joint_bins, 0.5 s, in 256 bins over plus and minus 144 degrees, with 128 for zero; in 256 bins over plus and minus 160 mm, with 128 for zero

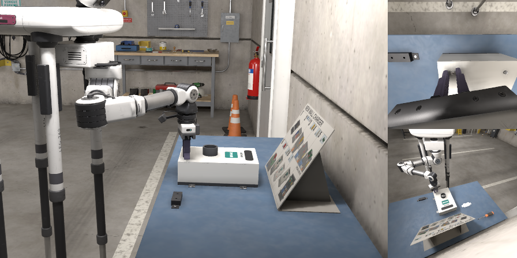R joints 75 89 -86 136 -88 93 36, 573 -39 102, 0 0 -100, -42 91 0, 17. Torso joints 647. Base. Camera 1006 -1517 584, -26 94 -24, 96 27 1

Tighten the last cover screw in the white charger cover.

128 127 128 128 127 128 75 40 131 128 128 128
